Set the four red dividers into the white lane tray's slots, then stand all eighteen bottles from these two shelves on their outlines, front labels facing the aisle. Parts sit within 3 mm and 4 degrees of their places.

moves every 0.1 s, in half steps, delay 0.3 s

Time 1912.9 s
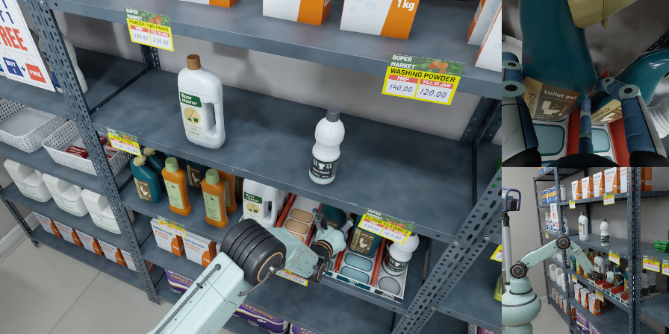C543 R572736437556526579581500442079t500399637i518511647m483511646e497651354

Rm500496500
Rm499495501
Ri500496499m500491499
Ri500493498m500487498
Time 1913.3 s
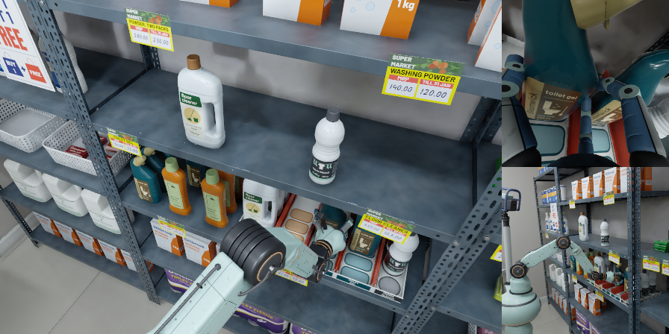C543 R572736437556526579581500442075t500407640i518512647m482512647e497651355

Ri500490498m500484497
Ri500488497m501482495
hold
hold
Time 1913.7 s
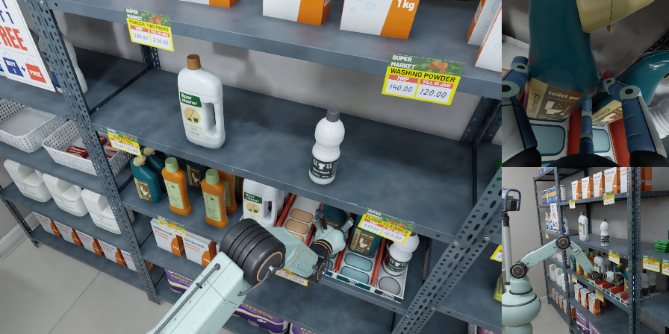C543 R572736437556526579581500442074t500410641i518513647m482513648e497651355

Rt500528509i499499500m500498499
Rt500537510i498499500m500498498
Rt500539509
Rt500536507i499491498m501489496
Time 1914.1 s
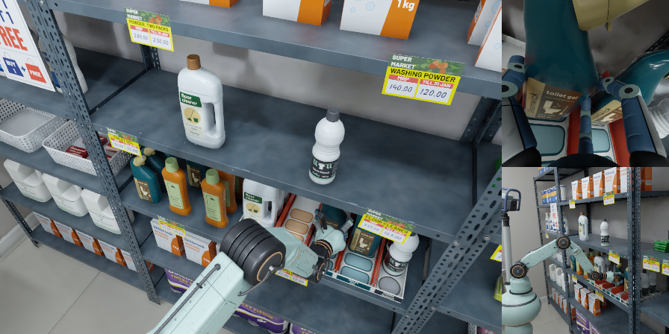C543 R572736437556526579581500442074t500407640i519510647m482511647e497651355

Rt500531506i500482496m503480494
Rt500525506i496480494m506478493
hold
hold
